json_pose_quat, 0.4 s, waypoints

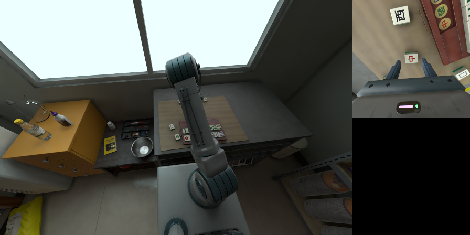R 591 -10 58, 0 1 -100, -93 38 0, 56. Base. Camera -2 142 736, 61 -7 -79, -11 -99 0
{"arm": {"position": [0.591, -0.010, 0.058], "rotation": [0.001, -0.557, 0.831, 0.003], "gripper": 0.056}, "base": [0.000, 0.000, 0.000]}

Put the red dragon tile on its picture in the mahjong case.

{"arm": {"position": [0.590, -0.011, 0.038], "rotation": [0.002, -0.557, 0.830, 0.003]}}
